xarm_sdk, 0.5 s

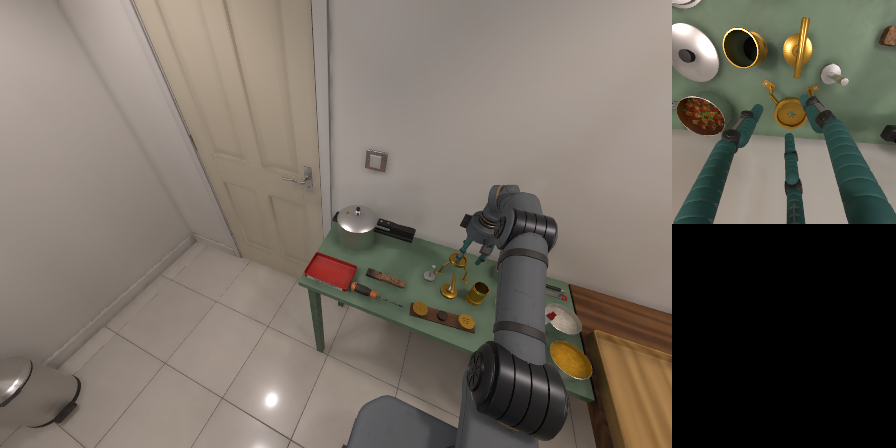R 743 -5 127, 8 0 -100, -74 67 -6, 66. Base. Camera 14 202 885, 64 29 -71, 41 -91 0
arm.set_servo_cartesian([742.5, -5.5, 127.4, -176.8, 2.9, -131.9])
arm.set_gripper_position(440)
base.move(0.0, 0.0, 0.0)

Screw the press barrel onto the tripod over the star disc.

arm.set_servo_cartesian([693.5, -46.5, 135.4, -176.1, -1.0, -78.6])
arm.set_gripper_position(494)
base.move(0.0, -0.2, 0.0)
